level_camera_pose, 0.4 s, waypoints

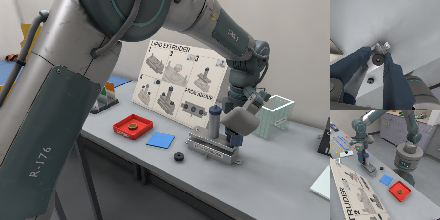R 189 395 532, 0 100 0, 2 0 -100, 36. Camera 473, -2 47 88, 100 4 0
R547599383500600500502500400036

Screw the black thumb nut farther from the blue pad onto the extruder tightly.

R548599384500600500514500401022
